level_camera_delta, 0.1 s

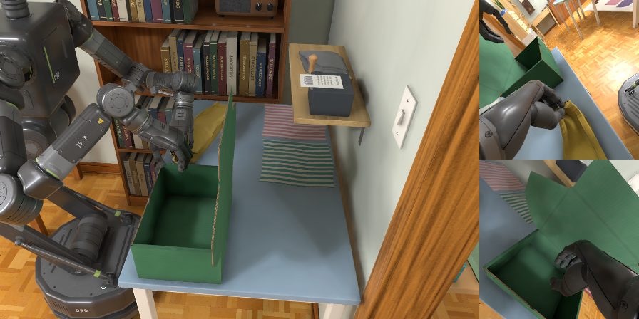R -166 621 768, 0 100 0, 99 0 11, 30, tips 15 24 124, 21 69 125, 4 70 125, -12 70 122, -28 72 109. L -196 786 1052, 0 100 -6, 6 6 100, 0, tips 16 -45 121, 20 -59 125, 4 -58 124, -12 -55 122, -28 -57 109. Base. Camera 1623, 1 62 78, 100 -1 0

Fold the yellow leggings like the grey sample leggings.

R500500500500500500501t500500500i500500500m500500500r500500500l501500500 L500499500499500500501t501493497i500508497m500501499r500499500l500500500 B500500500
